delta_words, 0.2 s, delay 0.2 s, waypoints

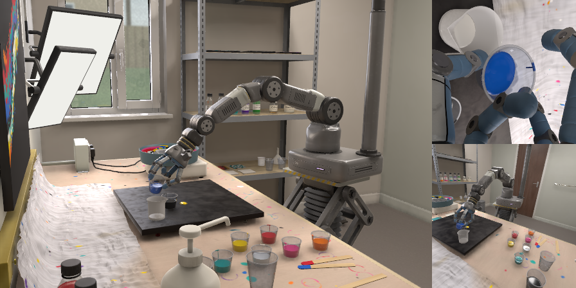R -179 340 1276, -59 75 -30, -76 -39 52, 43, tips 0 -28 123, 50 0 123, 0 29 125, 17 0 79. Camera 487, 0 17 99, 100 0 0

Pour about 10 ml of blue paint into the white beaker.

R left 6 near 2 tipaway 9 ccw 12 tipleft 5 close 15t500504499i500500500m500495499r500500501
